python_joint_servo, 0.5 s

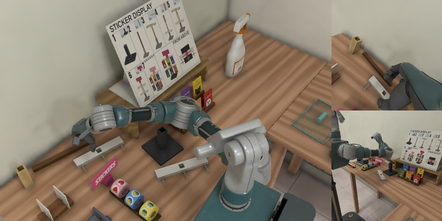R joints 79 24 -62 95 45 -98 61, 623 -24 182, 1 -1 -100, 100 -9 1, 49, tips 15 15 124, 24 79 126, 6 78 125, -10 40 66, -22 39 60. Torso joints 678. Base. Camera -71 511 1209, 38 -58 -72, -84 -55 -1
arm.servo_j([1.381, 0.427, -1.087, 1.655, 0.794, -1.711, 1.061])
arm.gripper.move(0.049)
arm.move_thumb(0.015, 0.015, 0.124)
arm.move_index(0.024, 0.079, 0.126)
arm.move_middle(0.006, 0.078, 0.125)
arm.move_ring(-0.010, 0.040, 0.066)
arm.move_little(-0.022, 0.039, 0.060)
torso.move(0.678)
base.move(0.000, 0.000, 0.000)

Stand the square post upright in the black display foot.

arm.servo_j([1.380, 0.428, -1.086, 1.656, 0.794, -1.711, 1.061])
arm.move_thumb(0.015, 0.014, 0.124)
arm.move_middle(0.006, 0.079, 0.125)
arm.move_little(-0.021, 0.039, 0.059)
base.move(0.016, 0.018, 0.028)
